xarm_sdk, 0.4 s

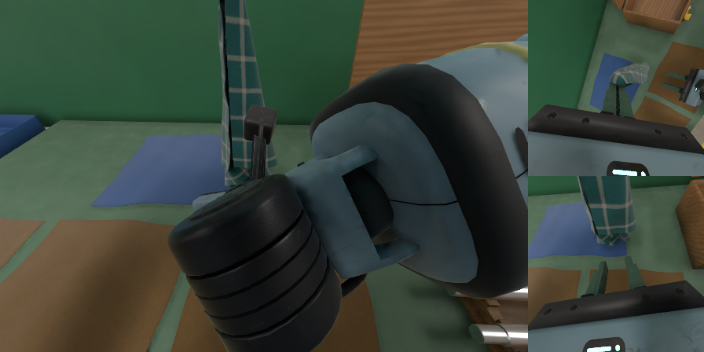R 445 17 991, 79 6 -61, 15 -98 9, 31. L 556 63 1272, 42 -23 -88, -91 -10 -41, 3. Base. Head 0 42. Camera 224 0 1229, 74 0 -67, 0 -100 0
right.set_servo_cartesian([445.4, 16.9, 991.1, 171.5, -51.6, 15.3])
right.set_gripper_position(242)
left.set_servo_cartesian([555.7, 62.9, 1271.6, -154.9, -14.3, -90.3])
left.set_gripper_position(20)
base.move(0.0, 0.0, 0.0)
head.move(0.0, 42.0)

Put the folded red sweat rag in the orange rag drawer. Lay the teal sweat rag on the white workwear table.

right.set_servo_cartesian([445.7, 42.5, 984.0, 180.3, -57.1, -0.4])
right.set_gripper_position(265)
left.set_servo_cartesian([555.9, 62.7, 1271.6, -154.9, -14.4, -90.3])
left.set_gripper_position(29)
head.move(-0.1, 42.0)
